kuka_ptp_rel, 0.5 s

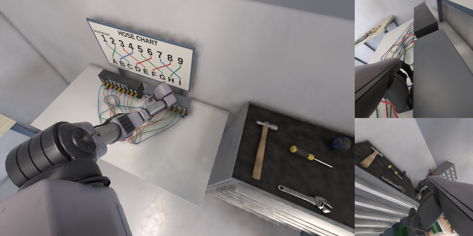R joints -25 15 140 0 -50 0, 406 -311 296, 48 -15 -87, 87 20 45, 12, tips 16 27 109, 23 66 110, 5 44 74, -11 40 66, -27 37 59. L joints 10 29 60 6 -92 139, 340 605 42, 15 0 -99, 85 -51 13, 1, tips 13 -35 107, 22 -58 108, 5 -44 65, -12 -41 58, -28 -40 52. Torso joints 602. Base. Head 59 62. Camera 193 55 896, 24 40 -88, 86 -51 0

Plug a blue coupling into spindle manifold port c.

R: PTP_REL {A1 -0.10, A2 0.14, A3 -0.01, A4 -0.03, A5 0.08, A6 0.15}
R: GRIP(12.4)
L: PTP_REL {A1 -6.64, A2 2.62, A3 12.93, A4 3.89, A5 -6.62, A6 2.58}
L: GRIP(16.8)
L: SET_thumb({thumb_x 2.0, thumb_y 4.3, thumb_z 1.0})
L: SET_index({index_x 0.6, index_y -6.0, index_z 1.3})
L: SET_middle({middle_x 0.0, middle_y 0.8, middle_z 5.9})
L: SET_ring({ring_x 0.2, ring_y 0.3, ring_z 3.7})
L: SET_little({little_x 0.3, little_y 1.2, little_z 4.3})
